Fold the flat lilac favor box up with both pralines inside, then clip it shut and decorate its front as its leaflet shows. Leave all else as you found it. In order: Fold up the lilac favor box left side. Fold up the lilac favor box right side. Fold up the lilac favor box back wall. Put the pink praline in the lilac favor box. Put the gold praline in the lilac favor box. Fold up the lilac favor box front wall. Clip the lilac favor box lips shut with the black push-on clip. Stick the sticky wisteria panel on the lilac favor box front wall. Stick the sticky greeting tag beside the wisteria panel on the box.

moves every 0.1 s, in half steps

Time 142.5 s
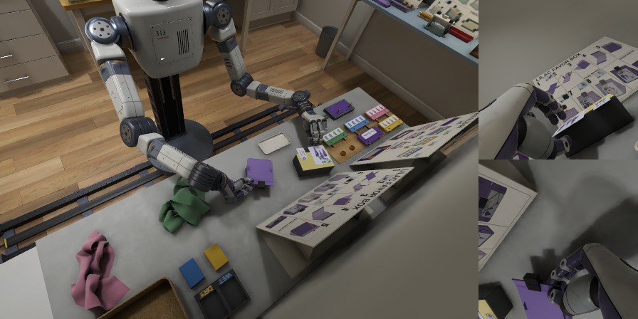C556 R530687345580522556496595468000t516538624i524552625m507551624r490543556l478542551e430668379 L599685397520553418487585551024t515473624i523434625m506434625r490460566l478461560e525701496

R496506500500502492500 L507500470
R496506500500500492500 L507498472
R496506500500500492500 L506498478
R496504500500500494500 L504500486
R498502500500500496500
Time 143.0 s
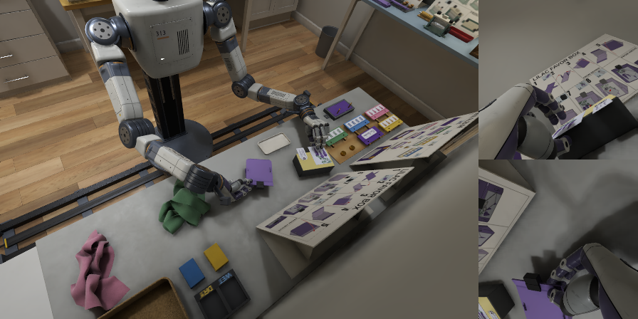C556 R529688345581518556502595468000t516538624i524552625m507551624r490543556l478542551e428671381 L600685391520553418487585552024t515473624i523434625m506434625r490460566l478461560e527699491

L500500498
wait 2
L500500498t500495500i500505500m500505500
hold
Rt501512496m499496498 Lt500495500i500505500m500505500
L500498500t500496500i500505500m500505500
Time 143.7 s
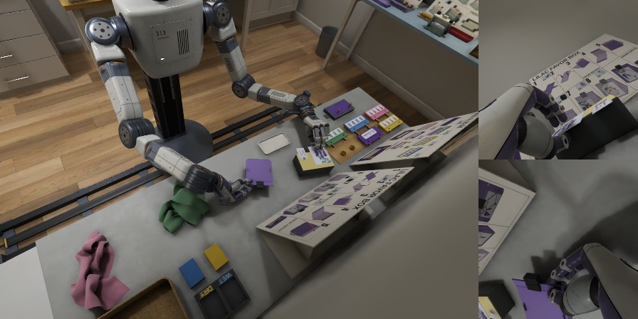C556 R529688345581517556502595468000t516538624i524552625m506551624r490543556l478542551e428671381 L600685391520553418487585551014t515468624i523439626m506439625r490460566l478461560e527699491

Lt500496500i500505500m500505500
Lt500496500i500506500m500505500
Lt500495500i500506500m500505500
L502498500t500495500i500506500m500505500
Lt500495500m500504500
